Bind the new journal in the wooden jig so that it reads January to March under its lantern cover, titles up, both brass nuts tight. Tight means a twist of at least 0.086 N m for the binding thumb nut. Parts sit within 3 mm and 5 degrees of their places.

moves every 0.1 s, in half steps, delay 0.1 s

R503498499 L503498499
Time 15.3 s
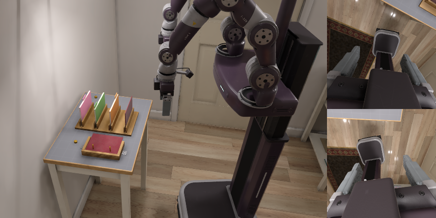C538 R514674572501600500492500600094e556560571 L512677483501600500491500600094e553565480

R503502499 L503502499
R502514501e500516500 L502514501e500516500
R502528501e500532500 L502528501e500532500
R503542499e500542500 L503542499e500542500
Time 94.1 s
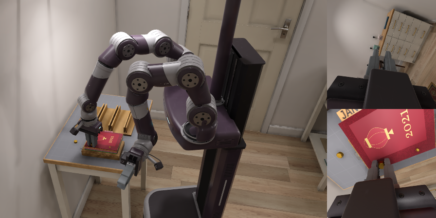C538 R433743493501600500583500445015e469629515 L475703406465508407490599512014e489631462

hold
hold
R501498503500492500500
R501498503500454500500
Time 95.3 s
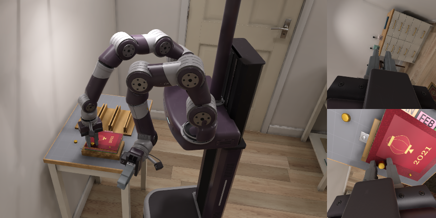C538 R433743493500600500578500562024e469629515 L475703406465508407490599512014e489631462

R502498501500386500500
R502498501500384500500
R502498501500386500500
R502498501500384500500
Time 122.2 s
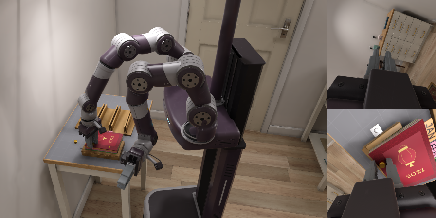C538 R433743493500600500538500593024e470631516 L475703406465508407490599512014e489631462

R499474504500436500500
R495452507500470500503
R478448517500478500500
R460460530500470500500
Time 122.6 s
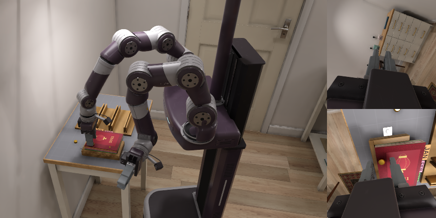C538 R431735494500600500504500600037e471626518 L476703406465508407490599512014e489631462

R446484539500464500500
R438504542500464500500
R441524541502464501500
R449532538502468501500
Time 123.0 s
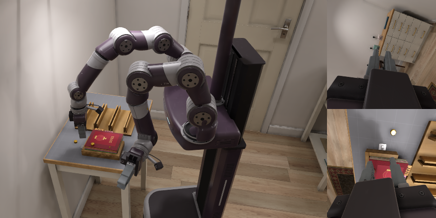C538 R418735502501600500478500598037e465630523 L475703406465508407490599512014e489631462

R460534531502472501500
R467528524499476502500
R476524516499480502500
R481518514499484502500
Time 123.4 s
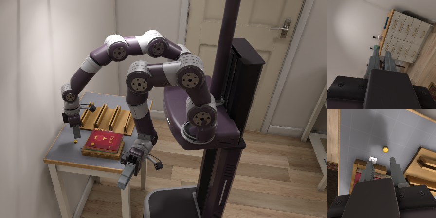C538 R411742508501600500461500592037e460639526 L475703406465508407490599512014e489631462

R487514510
R491508507501496503500
R494504504
hold
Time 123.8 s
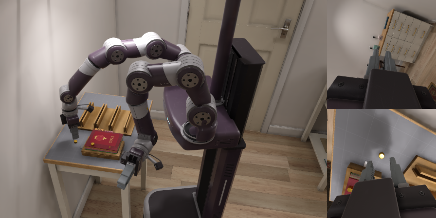C538 R408744509500600500456500590037e459642527 L475703406465508407490599512014e489631462

hold
hold
R502516501500500500495
R502532501
R504540501
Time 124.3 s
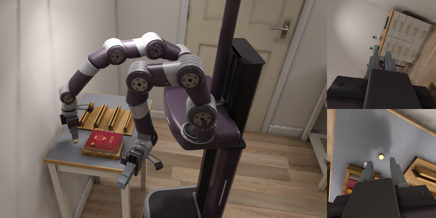C538 R409747509500600501457500590032e458645527 L476703406465508407490599512014e489631462

R502534501
R502526501
R502520501
R502514501
